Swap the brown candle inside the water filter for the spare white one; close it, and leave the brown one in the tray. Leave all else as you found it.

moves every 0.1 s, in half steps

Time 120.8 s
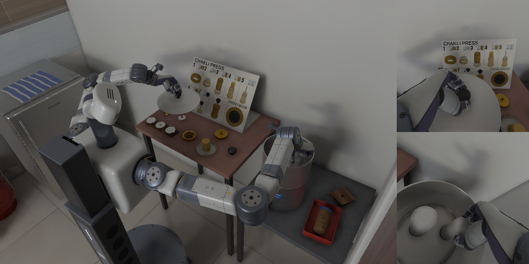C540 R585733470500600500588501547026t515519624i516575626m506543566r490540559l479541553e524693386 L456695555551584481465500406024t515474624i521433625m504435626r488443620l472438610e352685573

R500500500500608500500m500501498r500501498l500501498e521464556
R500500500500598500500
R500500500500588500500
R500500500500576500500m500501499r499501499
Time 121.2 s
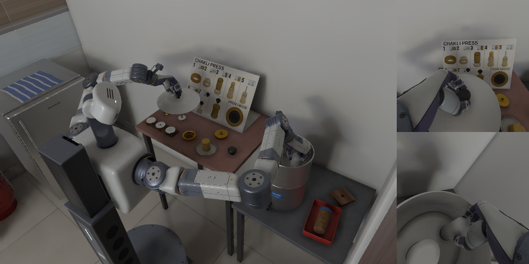C540 R585733470500600500599500486026t515519624i516575626m506544564r490541557l478542551e528686398 L456695555551584481465500406024t515474624i521433625m504435626r488443620l472438610e352684573

R500500500498564499500
R502500501498554499500e508478552
R502500501500546500500
R501500498500540500500
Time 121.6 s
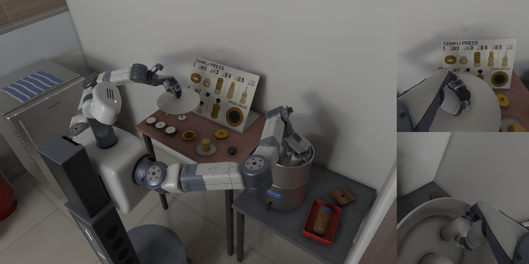C540 R585733471500600500581500441027t513518624i517575626m506545563r490542556l478542551e530682409 L456695555551584481465500406024t515474624i521433625m504435626r488443620l472438610e352685573

R501500498500532500500t507526493r500501499
R501500498500522500500
R501500498500514500500
R500500500500512500500t509527494
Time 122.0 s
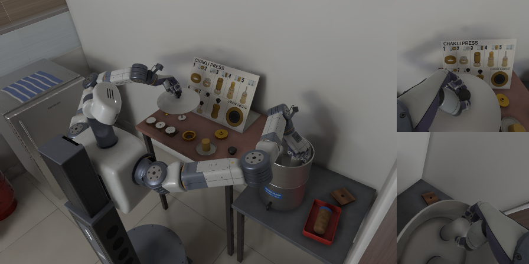C540 R585733470500600500570500428027t512518624i517574626m506545563r490543556l478542551e530682414 L456695555551584481465500406024t515474624i521433625m504435626r488443620l472438610e352685573

R500500500500510500500
R500500500500510500500e499492510
R500500500500510500500t510527494i501475493e499488512
R500500500500510500500
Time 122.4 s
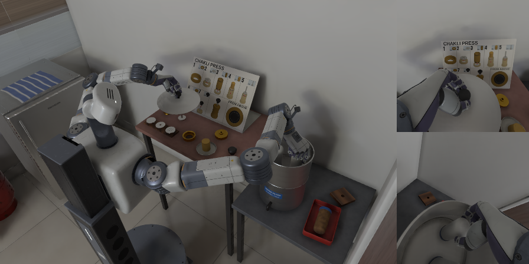C540 R585733470500600500565500424027t513518624i517574626m506545563r490543556l478542551e530681416 L456695554551584481465500406024t515474624i521433625m504435626r488443620l472438610e352685573

R500500500500512500500
R500500500500512500500
R500500500500496500500t511527493
hold
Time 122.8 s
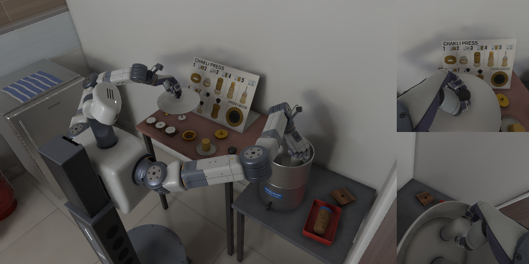C540 R585733470500600500561500421027t512518624i516574626m506545563r490543556l478542551e530680417 L456694554551584481465500406024t515474624i521433625m504435626r488443620l472438610e352685573

hold
hold
hold
R500498500t506515497i500486497 Lt505475492
R500494500t501501500i500499500
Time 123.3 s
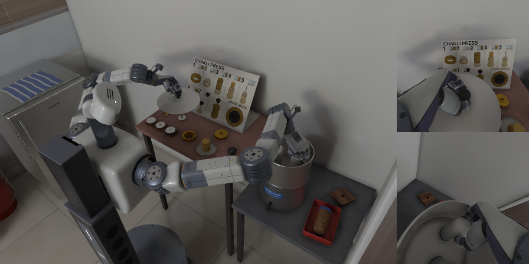C540 R585733470500600500564500423028t513517624i516574626m506545563r490543556l478542551e530681416 L456695554551584481465500406024t515474624i521433625m504435626r488443620l472438610e352685573

R500480500t500498500i500502500
R500462500t500497500i500504500
R498442501501500498500t501493500i500508500m500499502r500499502l500499501
R494432507502498494500m500499505r500499504l500499504
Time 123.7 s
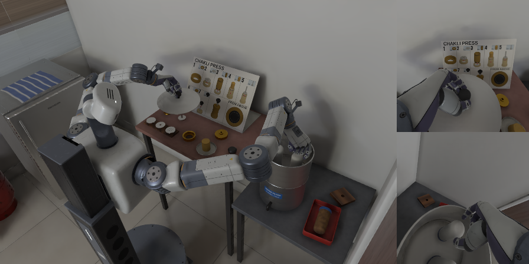C540 R585724471501600501564500423037t514511624i516581626m506545564r490542557l478541551e530679416 L456694555551584481465500406024t516474624i521433625m504435626r488443620l472438610e352685573

R482440518503490484500t502496500m500500506l500499503
R470454531504482472500t501500500m500500506r500499506l501499505e493482481
R462462539505476462500m500500505r500500504l500500503
R457466546506472458500m500499504r500500503l500500503
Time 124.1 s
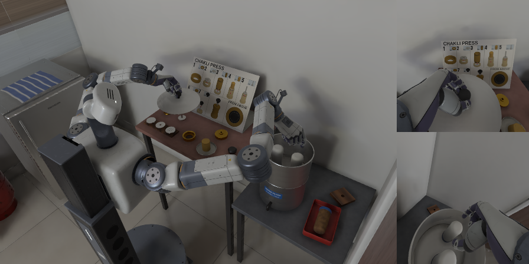C540 R579714478523597505573487433039t515510624i516583626m506544572r490541563l478540557e528675413 L456695554551584481465500406024t516474624i521433625m504435626r488443620l472438610e352685573

R460472545505474460500m500499503r500500502l500500502
R469476537506478466500i499500500r500500502
R476482526503482474500
R482488520503486482500r500499501l501500501
